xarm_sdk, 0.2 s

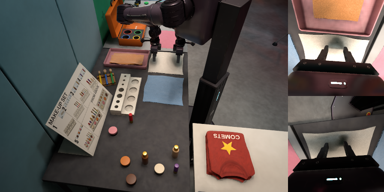R 220 -107 39, 0 1 -100, -55 84 0, 50. L 365 -10 39, 0 0 -100, 55 -83 0, 50. Base. Camera -415 932 963, 47 -48 -74, -74 -67 -3
right.set_servo_cartesian([219.6, -106.7, 39.3, 179.9, 0.4, -146.8])
right.set_gripper_position(388)
left.set_servo_cartesian([365.1, -9.6, 39.4, -179.9, 0.0, 33.6])
left.set_gripper_position(386)
base.move(0.0, 0.0, 0.0)

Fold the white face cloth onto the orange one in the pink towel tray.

right.set_servo_cartesian([219.6, -106.8, 33.8, 179.9, 0.4, -146.8])
left.set_servo_cartesian([366.0, -10.2, 33.8, -179.8, 0.0, 33.1])
